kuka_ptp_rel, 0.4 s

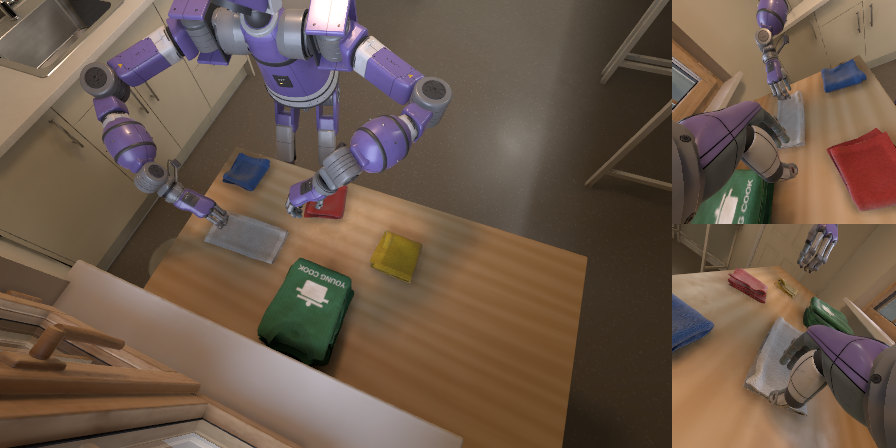R joints 107 53 -109 95 126 -35 -63, 486 -137 867, 2 12 -99, 21 97 12, 45, tips 15 17 125, 21 77 125, 4 76 125, -12 77 122. L joints 95 63 -70 107 105 -65 -39, 464 182 989, 0 -1 -100, -22 98 -1, 35, tips 15 -22 124, 21 -71 126, 4 -72 125, -12 -72 122. Torso joints 442. Base. Camera 887 414 1816, -41 -16 -90, -20 98 -8

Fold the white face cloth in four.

R: PTP_REL {A1 -1.56, A2 -1.06, A3 1.44, A4 -2.71, A5 1.50, A6 -1.72, A7 -2.97}
R: GRIP(44.5)
L: PTP_REL {A1 0.00, A2 -0.07, A3 -0.01, A4 -0.12, A5 0.01, A6 -0.03, A7 -0.05}
L: GRIP(35.0)
